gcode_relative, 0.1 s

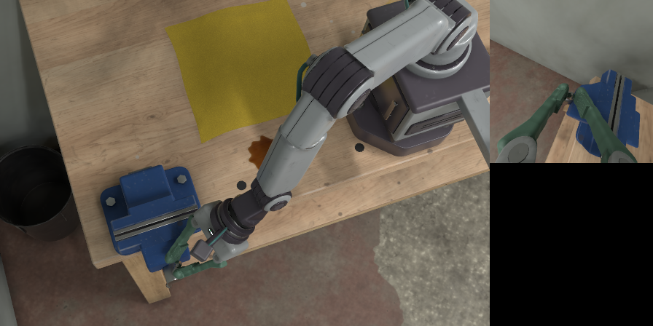R 505 195 125, 71 12 -70, 22 -97 5, 11. Camera 521 419 1207, -15 -31 -94, -94 33 4

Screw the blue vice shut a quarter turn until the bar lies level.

G91 G1 X-10.0 Y-0.3 Z-4.0 A-1.2 B-1.8 C-0.4 S0.0
